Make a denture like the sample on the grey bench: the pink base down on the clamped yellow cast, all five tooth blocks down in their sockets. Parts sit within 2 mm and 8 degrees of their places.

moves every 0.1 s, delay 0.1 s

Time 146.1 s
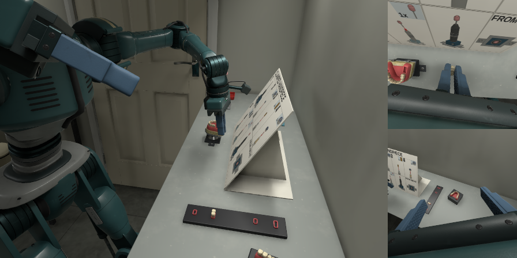C527 R481521326582556512528479406110e407540271 L521599441512599496467500405009e482530511

L503500550499481499500
L502500549499482499500
L502501551499485499500
L502502550499489499500
L502509540
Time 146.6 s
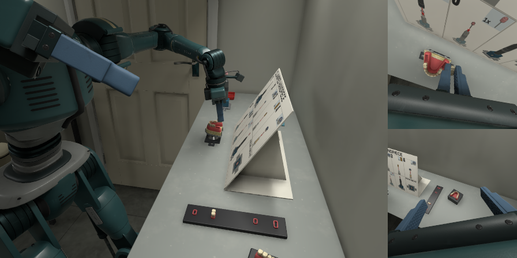C527 R481521326582556512528479406110e407540271 L523599468515599498499499400009e463534522

L502516527
L501516514501500500500
L500511504
L500506500
hold
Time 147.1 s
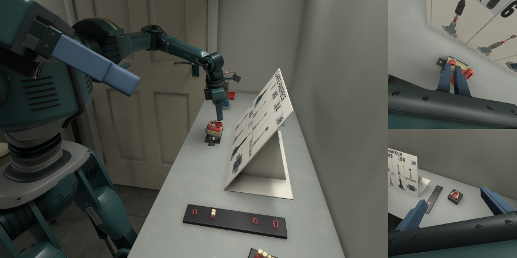C527 R481521326582556512528479406110e407540271 L524605480515599499504498400009e456535525

hold
hold
L500501500500501500500
L500502500500502500500
L500504500
L500505499
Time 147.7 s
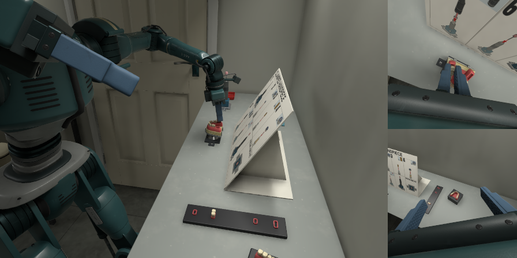C527 R481521326582556512528479406110e407540271 L524606480516599499502498400009e457535525

L500505500
L500505500
hold
hold
hold
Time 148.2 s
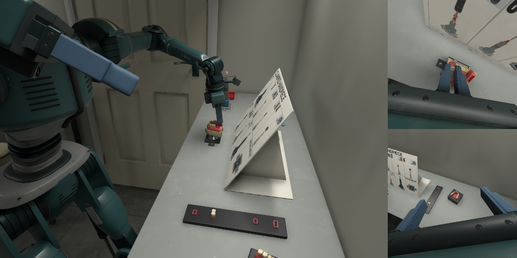C527 R481521326582556512528479406110e407540271 L524608480516599499502499400009e457535525

L500502499500500500510
hold
hold
hold
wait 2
L500494500
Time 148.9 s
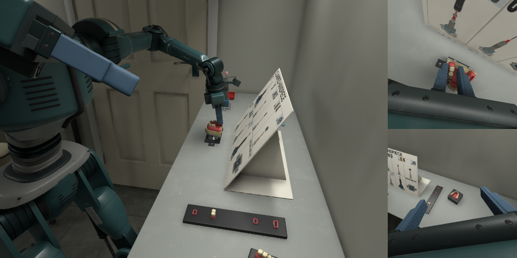C527 R481521326582556512528479406110e407540271 L524609480515599499502499400019e458535525

L500487500500501500500e496503500
L499482496500507501500e497503500
L498481490499513502500e501501500
L498487478499517502500e509498497
L497496468500519502500
